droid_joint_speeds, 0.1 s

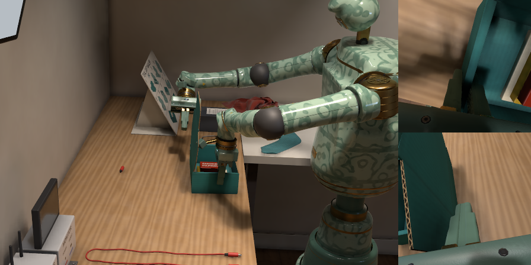R joints 66 30 -54 44 143 -97 -63, 592 -192 142, 1 82 -58, 100 3 5, 0. L joints 84 16 -106 89 99 -84 106, 461 52 52, 8 2 -100, 8 -100 -1, 9. Torso joints 400. Base. Camera 549 1679 874, -1 -93 -37, -100 -1 4

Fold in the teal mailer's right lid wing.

[0.02, 0.00, 0.10, -0.27, 0.02, -0.10, -0.18, 1.00, 0.00, 0.01, 0.00, 0.00, 0.00, 0.00, 0.00, 1.00, 0.000, 0.000, 0.000, 0.00]
